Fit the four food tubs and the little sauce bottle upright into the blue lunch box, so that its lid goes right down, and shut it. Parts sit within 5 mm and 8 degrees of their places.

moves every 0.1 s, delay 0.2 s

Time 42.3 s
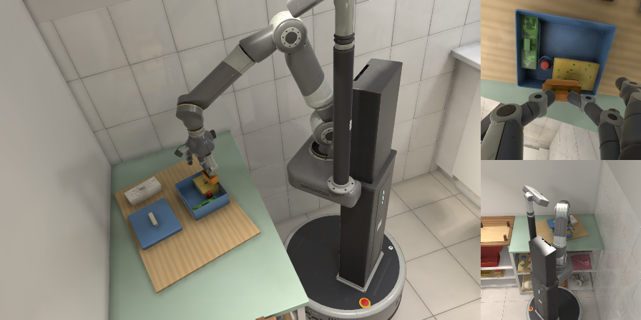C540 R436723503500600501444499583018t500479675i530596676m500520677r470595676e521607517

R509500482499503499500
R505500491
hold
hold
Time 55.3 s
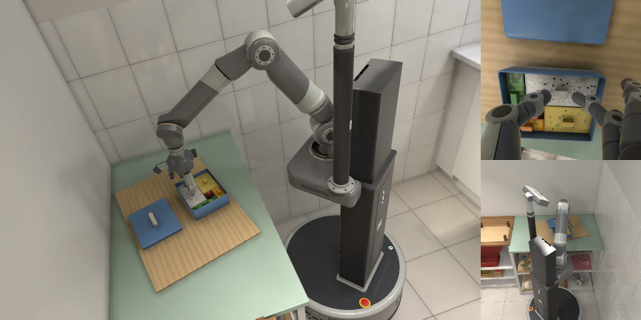C540 R413734496497600497449501586039t500469676i530607671m500531678r470604672e500617514

R477495486501500499500i500506495r500511491
R475497483i500504496
R473499482
R473501483500501500500r500502498
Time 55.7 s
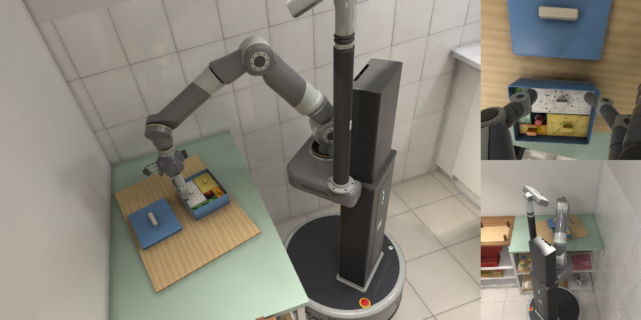C540 R405730490499600498449501586079t500448676i530622659m500550678r470620661e494621511

R473501484
R474501483500500500500
R475501484501500500500
R477501485
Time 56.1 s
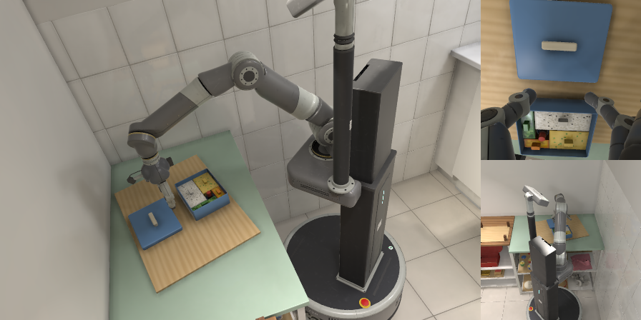C540 R393730482499600499450501587081t500447676i530624657m500551678r470624657e484630507

R480501486500500500500
R483500489
R486500491
R490500494
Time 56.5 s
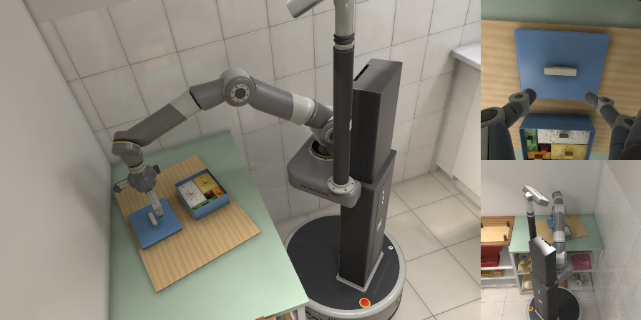C540 R383730474500600500450500587081t500447676i530624657m500551678r470624657e476640502

R493500496500500500500
hold
hold
hold
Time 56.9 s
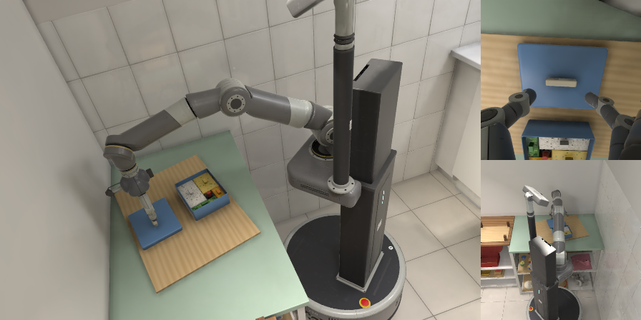C540 R379730471501600500450500587081t500447676i530624657m500551678r470624657e472646499

R500500500
hold
hold
R500506500
